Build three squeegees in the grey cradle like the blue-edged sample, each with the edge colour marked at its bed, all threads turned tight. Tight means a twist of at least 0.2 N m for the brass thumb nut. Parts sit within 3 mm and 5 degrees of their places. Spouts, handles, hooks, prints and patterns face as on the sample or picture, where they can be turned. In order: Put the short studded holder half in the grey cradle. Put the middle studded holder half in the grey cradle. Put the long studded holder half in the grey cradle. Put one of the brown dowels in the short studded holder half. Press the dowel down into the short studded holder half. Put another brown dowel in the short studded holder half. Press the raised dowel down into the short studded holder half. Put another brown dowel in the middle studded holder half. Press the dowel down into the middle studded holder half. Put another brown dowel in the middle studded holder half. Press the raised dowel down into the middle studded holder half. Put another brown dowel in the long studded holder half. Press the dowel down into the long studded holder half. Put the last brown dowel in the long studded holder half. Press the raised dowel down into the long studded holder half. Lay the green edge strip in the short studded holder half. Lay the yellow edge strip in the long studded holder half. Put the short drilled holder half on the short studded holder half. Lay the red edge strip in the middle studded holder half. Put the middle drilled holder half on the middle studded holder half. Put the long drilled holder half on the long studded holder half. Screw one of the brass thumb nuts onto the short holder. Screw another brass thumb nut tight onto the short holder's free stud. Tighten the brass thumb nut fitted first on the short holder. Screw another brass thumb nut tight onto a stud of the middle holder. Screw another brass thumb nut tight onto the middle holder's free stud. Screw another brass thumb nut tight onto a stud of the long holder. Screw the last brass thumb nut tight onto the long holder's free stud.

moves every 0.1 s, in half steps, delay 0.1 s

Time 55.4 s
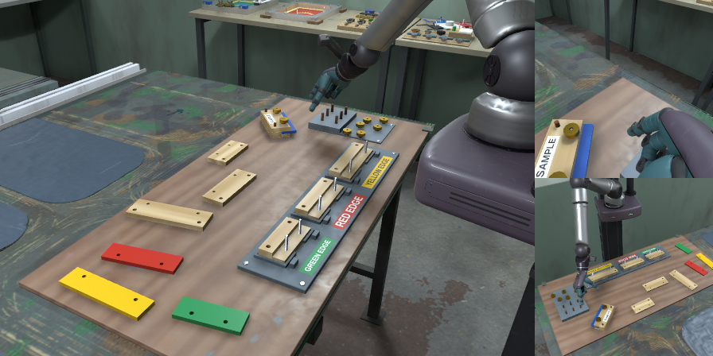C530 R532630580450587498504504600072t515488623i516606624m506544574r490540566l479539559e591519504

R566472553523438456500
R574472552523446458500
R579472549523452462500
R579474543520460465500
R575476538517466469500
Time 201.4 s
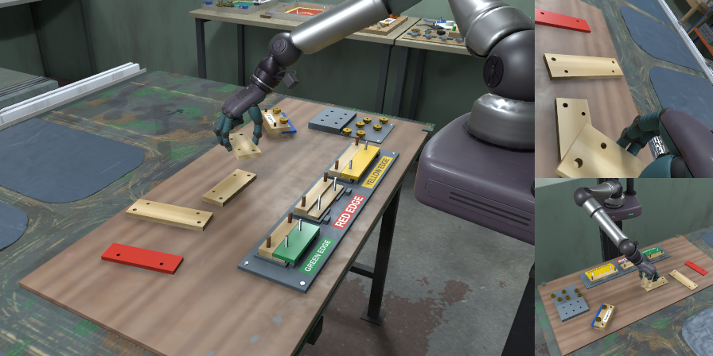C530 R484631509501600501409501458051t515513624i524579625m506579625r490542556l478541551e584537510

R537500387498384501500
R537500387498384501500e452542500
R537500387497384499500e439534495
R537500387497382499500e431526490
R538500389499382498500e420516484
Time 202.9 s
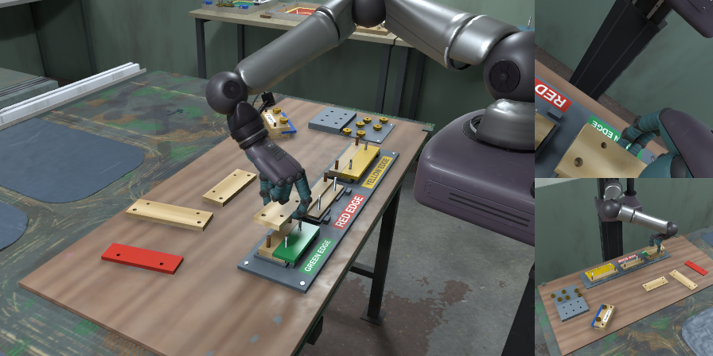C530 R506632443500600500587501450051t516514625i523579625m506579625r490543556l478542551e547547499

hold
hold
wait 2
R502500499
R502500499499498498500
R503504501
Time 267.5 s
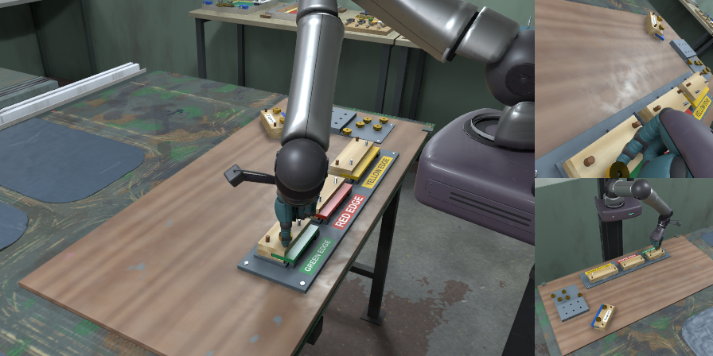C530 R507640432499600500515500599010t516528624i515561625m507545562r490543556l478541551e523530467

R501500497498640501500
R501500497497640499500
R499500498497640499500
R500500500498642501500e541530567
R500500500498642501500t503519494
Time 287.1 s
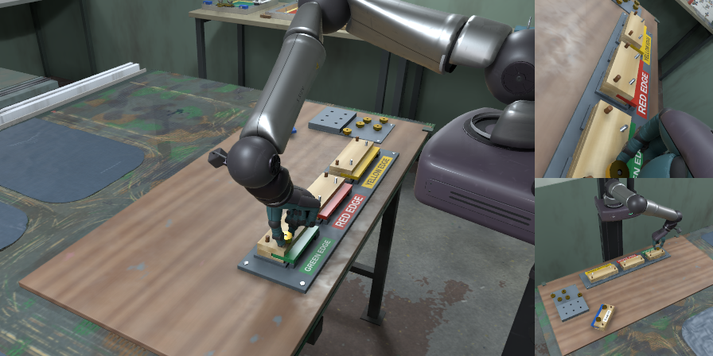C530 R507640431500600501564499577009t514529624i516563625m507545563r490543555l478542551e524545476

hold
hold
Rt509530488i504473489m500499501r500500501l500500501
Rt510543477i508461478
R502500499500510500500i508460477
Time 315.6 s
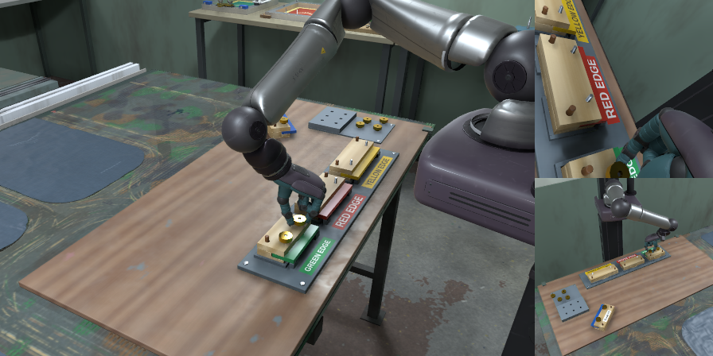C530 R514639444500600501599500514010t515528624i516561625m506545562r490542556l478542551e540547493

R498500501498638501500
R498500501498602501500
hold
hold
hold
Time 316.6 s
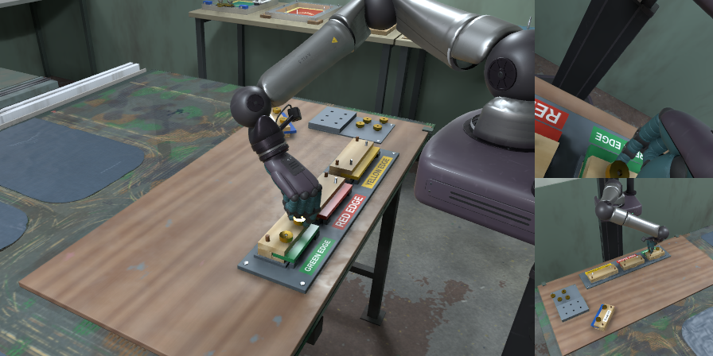C530 R514640444500600500576500435010t517529624i516562626m506545562r490542556l478542551e555549504

R502494499500480500500t500495500i500503500
R502488499500440500500t500494500i500507500m500500502r500499502l500499501e458496477
R502482499501396502500t499495500i500507499m500497504r500498506l501497503e430490458
R501480497500362500500t499499500i500504499m500499506r500500505l500499504e413482443
R501482497502348499500m500500506r500499503l501499503e416476440
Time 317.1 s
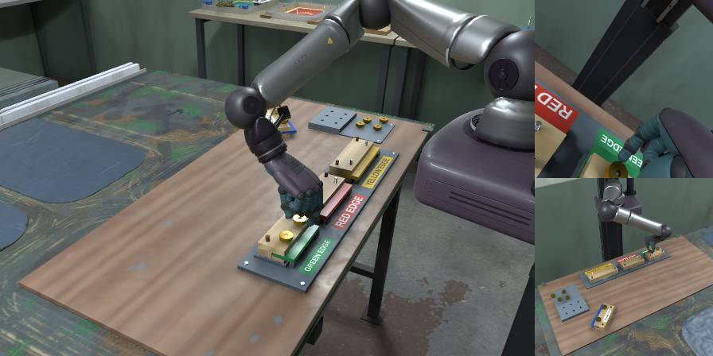C530 R514638444499600500591500458020t516522624i515570626m506545564r490541558l478541552e550549501

R502488499502342499500m500500506r500500502l501499505
R502492499502342499500m500500505r500500502
R502496499502340499500m500499503r500500502l500500504
R500496500502340499500m500500502r500500502l500500502e468456459
R502498499502340499500r500500502
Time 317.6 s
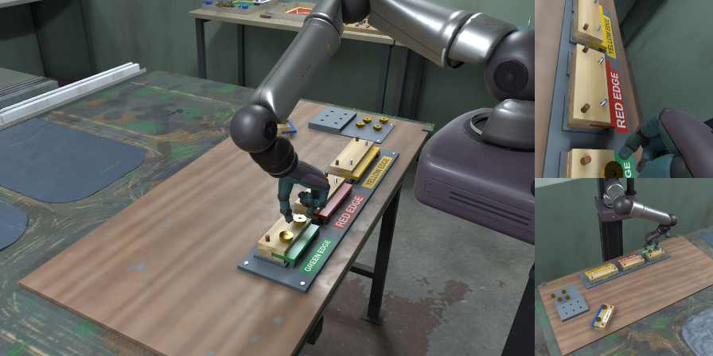C530 R514636444499600499581501559019t515523624i516571625m506543573r490541563l479539558e536543489

R502498499502342499500r500500502
R502498499502342499500e517442495
R504496498503342501500
R504496498503340501500e559430521
R504496498501340502500
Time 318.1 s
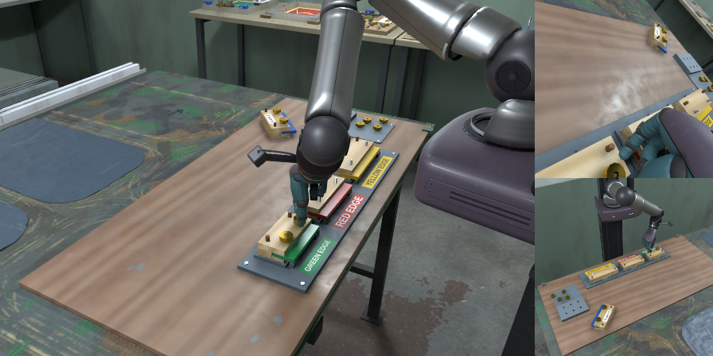C530 R513636444500600500483500599019t515523624i516571625m506543574r490541565l478539559e537532486

R506496498500340500500e609420537
R506496498500340500500
R506496498500340500500e637428536
R506498500501340502500
R507498501501340502500
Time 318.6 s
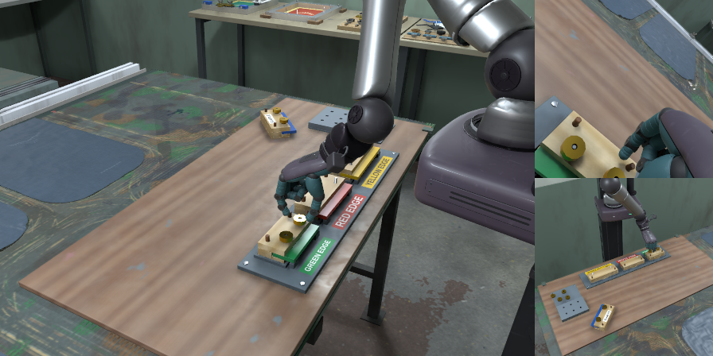C530 R513636444500600500405500530019t515523624i516571625m506543574r490541565l478539559e556516492

R510500504501340502500
R509500507502340499500
R509500511502342499500e545554546
R507500512502342499500
R504498509500342500500
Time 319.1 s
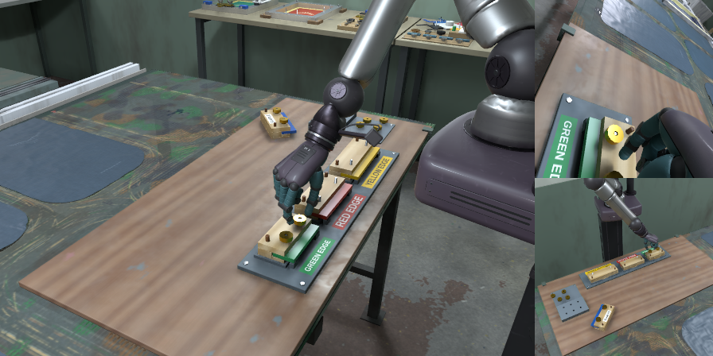C530 R514636443500600500431500428019t515523624i516571625m506543574r490541565l478539559e573515499

R500498506499342498500
R500498504499342498500
R497498503499342498500
R497498503499342498500
R496500502501342497500
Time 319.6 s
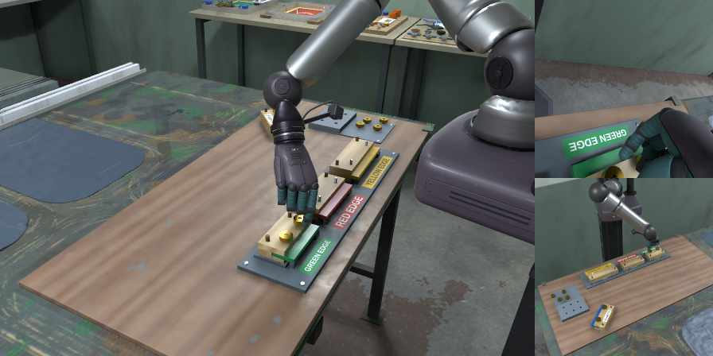C530 R515636444499600500533501406019t515523624i516571625m506543574r490541565l478539559e562528502

R497504499501342497500
R497512499501342497500
R497518499501350497500
R497514499501390497500
R499508498502436499500
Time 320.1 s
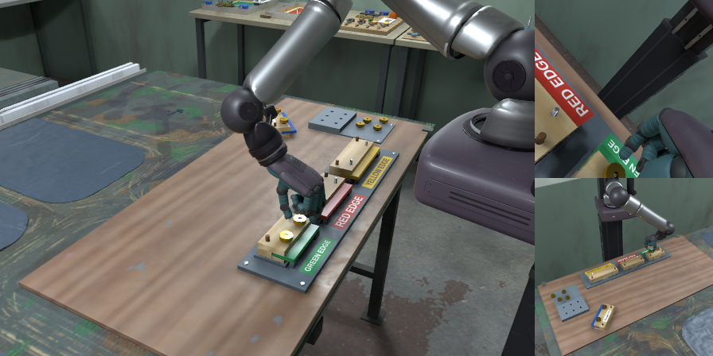C530 R514638444499600499599501486019t515523624i516571625m506543574r490541565l478539559e540533489

hold
hold
hold
hold
Rt500504500i500497500
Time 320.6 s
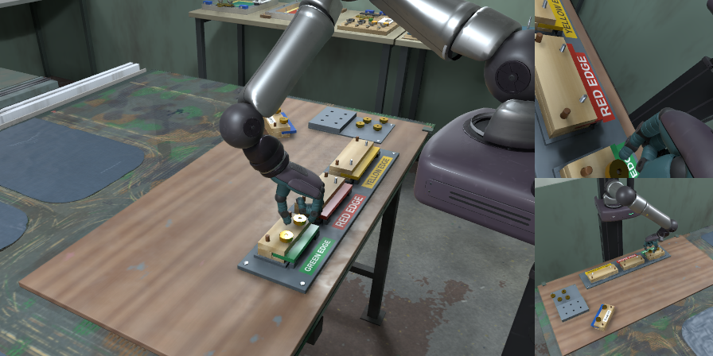C530 R514639444500600500599500514019t515523624i516571625m506543574r490541565l478539559e535533485

hold
Rt500504500
Rt499503500i499497500
Rt499503500
Rt500503500i500497500
Rt500503500i500496500
Rt500499500
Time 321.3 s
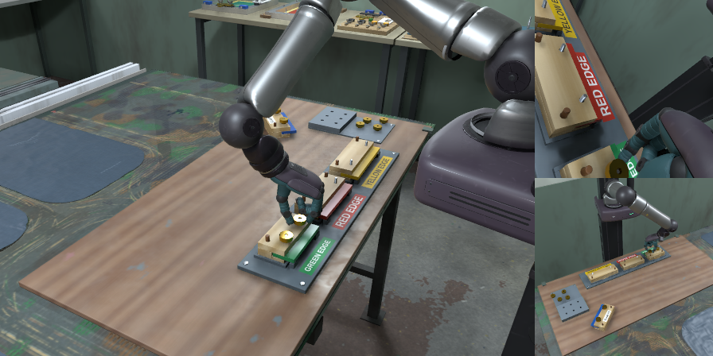C530 R514639444500600500599500514011t515529624i515566625m506543574r490541565l478539559e535533485

Rt500503499i500498499
Rt501510497i502491497m500500498r500500498l501501498
Rt502518495i503485495m500500497r500500497
Rt502518494i503484495m500500497l501500497
R503498501500524500500t501517495m500500497r500500497l500500498
R503498501500566500500i502484495m500500497r500500497l500500498
R503498501500606500500m500500497l500500498e555512553
R503498501500630500500t503516495m500500497r500501497l501501498
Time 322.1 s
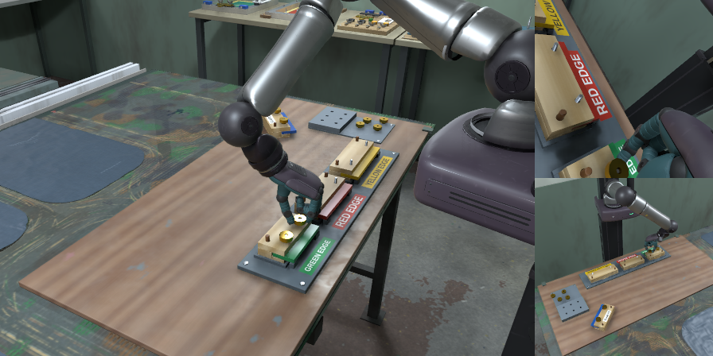C530 R514639444500600500600500502008t514531624i516564625m507544569r490541561l479540556e537533486

R502498499498640501500
R502498499498642501500t505517495m500500497r500501497l500501498
R502498499498644501500
R502498499498644501500
R502498499498644501500m500501498r500501498l500501498
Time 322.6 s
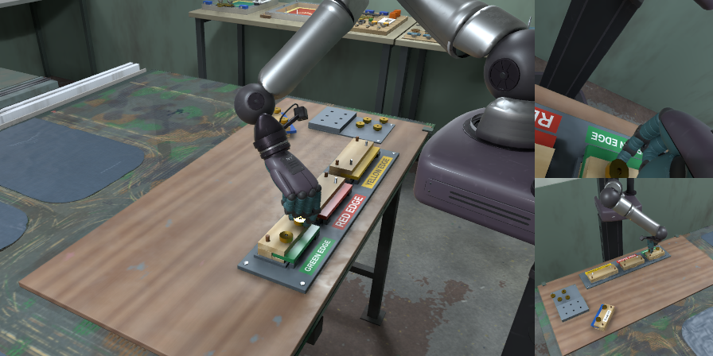C530 R514639444500600501562501421008t514531624i516564625m507544565r490542558l479541553e553533499

R504498498498644501500
R504500498498644501500
R504498498498644501500
R504500498499644503500
R503498497499644503500t505518494i502486496r500501500
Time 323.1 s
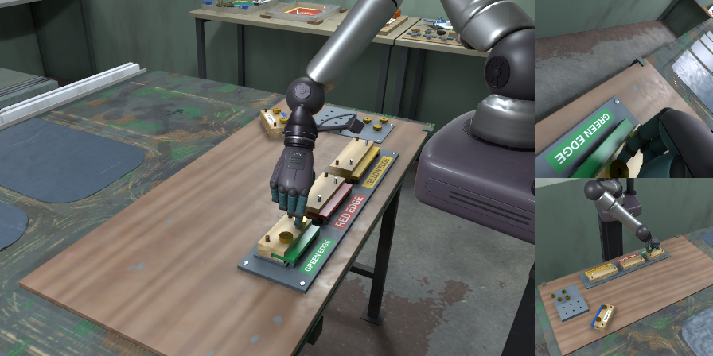C530 R514639444500600500468500405009t514530624i516564624m507545563r490542556l478542551e571524503

R501498497501644502500
R501498497500644500500e440468460
R502500499500642500500
R504500498502642499500i500489496
R506502500502642499500e390550475
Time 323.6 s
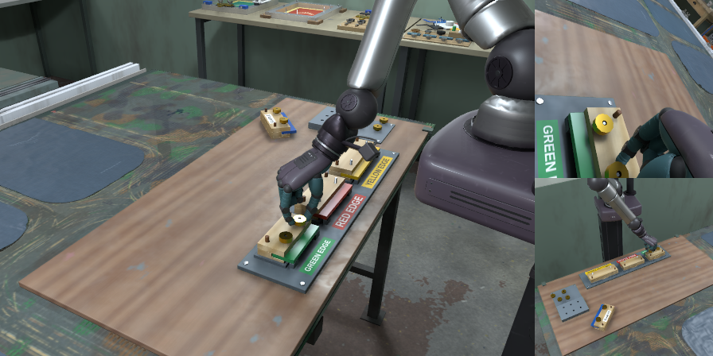C530 R513639444500600498403500476010t513528624i517561624m507545563r490543556l478542551e566515497

R506500498504642498500
R506500498504642498500t507520494e383582469
R505500496504642498500
R505500496504642498500
R505498496504642498500e422586470
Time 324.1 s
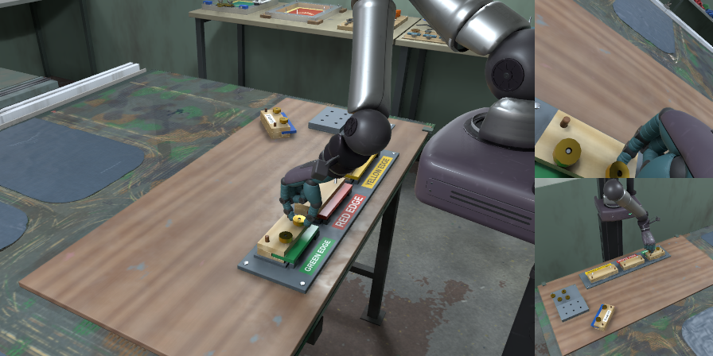C530 R514639445499600498426501568010t514529624i515562624m507545563r490543556l478542551e546527492

R502498495504642498500
R502500495502644499500
R501500497501644497500
R501500497499644498500e484532492
R501500497499644498500
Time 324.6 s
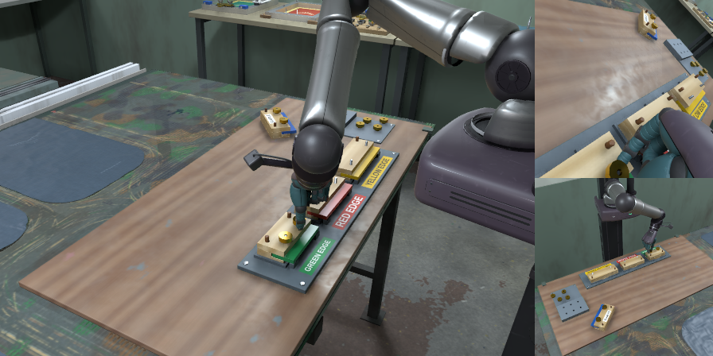C530 R514639444499600500516500599009t515530624i515563624m507545563r490543556l478542551e535542487

R499498498500644500500
R500498500500644500500
R500500500500644500500e543536545
R500500500500644500500
R502500499498644501500
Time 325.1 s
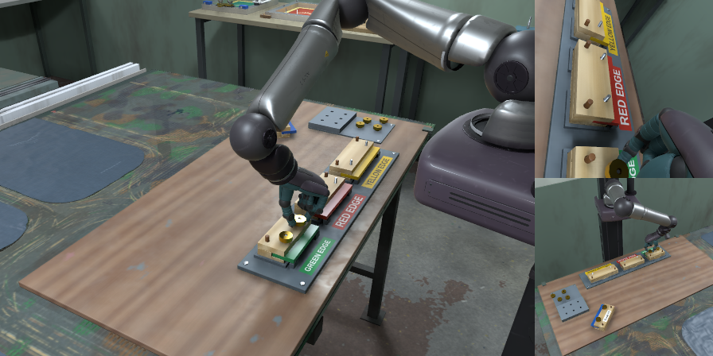C530 R514639444499600500591500541009t516530624i515564625m507545563r490543556l478542551e537547491

R503500501498644501500
R503500501498644501500e595522562
R503498501497620499500
R502498499497578499500
R502500499
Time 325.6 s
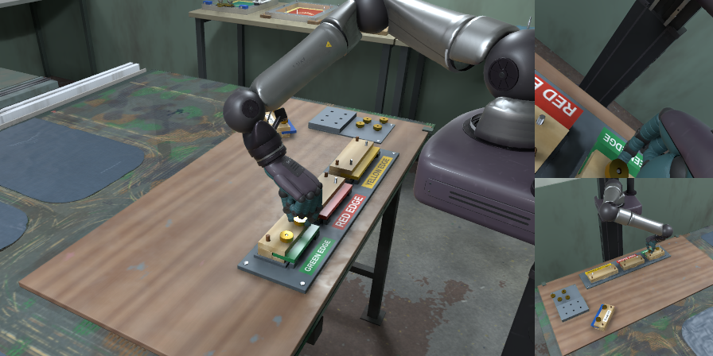C530 R514639444500600501586501448009t517530624i515564625m507545563r490543556l478542551e552551503

hold
hold
Rt502517495i502486496
hold
hold
R502500499501498502500t501509498i501492498
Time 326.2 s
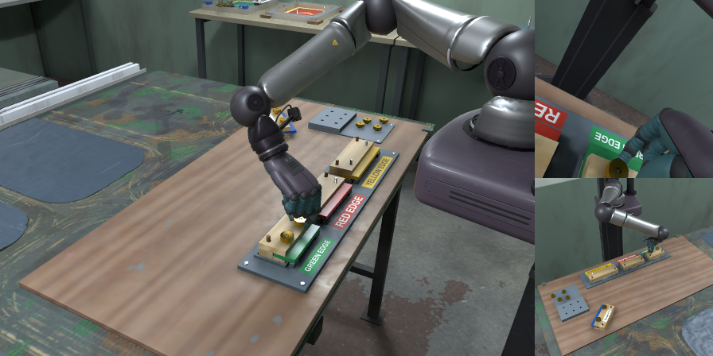C530 R514639444500600500576500435009t517531624i515564625m507545563r490543556l478542551e556552505

R502500499500496500500t501500500i500499500
R502498499500490500500t500498500i500502500
R502496499500480500500t500496500i500504500
R502488499501442502500
R502482499501402502500
R502480499502368499500t499497500m500499505r500500503l500499501e414478445
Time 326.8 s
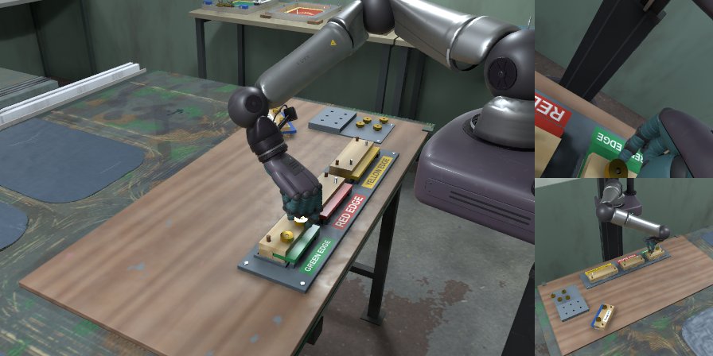C530 R514639444500600500583500444015t517527624i515568625m507545563r490543556l478542551e554551503

R502484499502354499500i500501500m500500506r500499504l501498505e413474437
R502488499502348499500m500500506r500496505l500498504e425472440
R502492499502348499500t499499500i500501500m500500506r500498505l501498504e438470446
R502494499502348499500t499499500r499500504l500499504e451466451
R502498499502348499500m500499503r500501503
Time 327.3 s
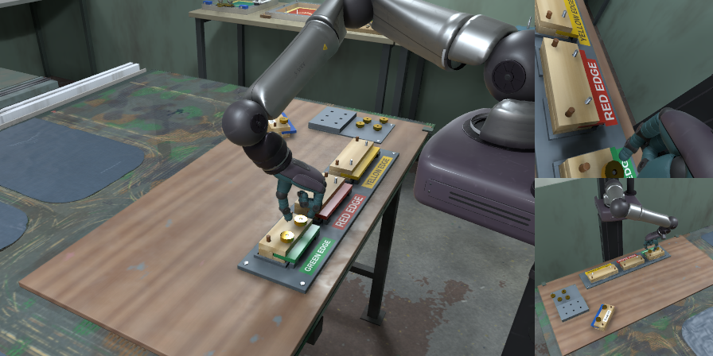C530 R514636444499600499593501537018t516524624i515570625m507544570r490540561l478539555e539546492

R502498499502346499500m499500502r500500502l500500503
R502498499502346499500r500500502e493450479
R502498499502346499500
R502498499502348499500m500500501r500500501
R504498498502348499500e546434516
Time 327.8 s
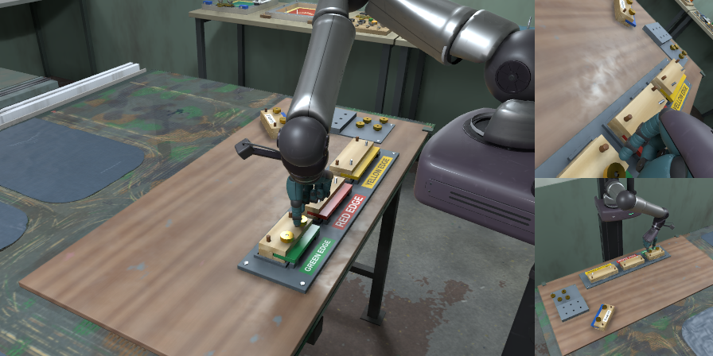C530 R514636444500600500513500599018t515523624i515570625m506543574r490541565l478539560e535537486

R504496498500348500500
R506496498500348500500
R506496498501346502500e611420538
R506498498501346502500
R506498498501346502500e631434534
